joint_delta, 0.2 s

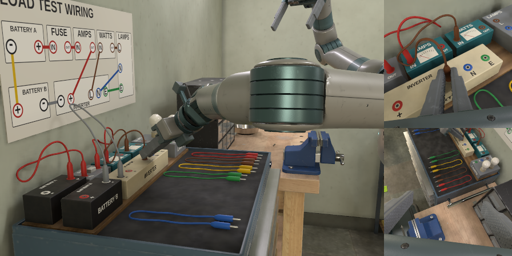R joints 117 66 -47 108 -49 105 -171, 391 -315 428, 33 55 -77, 86 -51 0, 128. L joints 101 49 -105 113 -133 45 63, 746 172 76, 74 -33 -59, -41 -91 0, 11. Torso joints 677. Base. Camera 362 1097 344, 26 -94 -20, -96 -27 -1

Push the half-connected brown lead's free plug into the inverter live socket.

R500501500501500500500500 L500501501503494502502515 B500500500
